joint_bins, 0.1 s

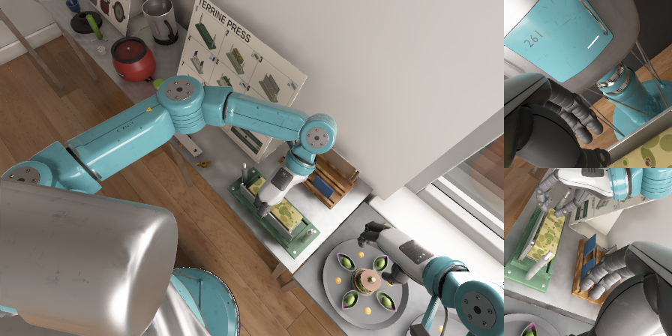R joints 90 64 -57 108 107 -79 -25, 481 -244 203, 0 0 -100, 35 94 0, 55, tips 15 12 124, 24 81 125, 6 82 125. L joints 100 4 -86 68 125 -105 -104, 432 -3 124, -4 -1 -100, 99 10 -4, 17, tips 15 -31 125, 24 -62 125, 7 -62 125. Torso joints 214. Base. Camera 233 -136 788, 31 31 -90, 73 -68 2

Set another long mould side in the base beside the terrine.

128 128 128 128 128 128 128 147 128 128 128 128 128 128 128 128 128 131 133 126 129 132 139 142 45 128 128 128 128 128 128 128 128 128 128 128 128 128
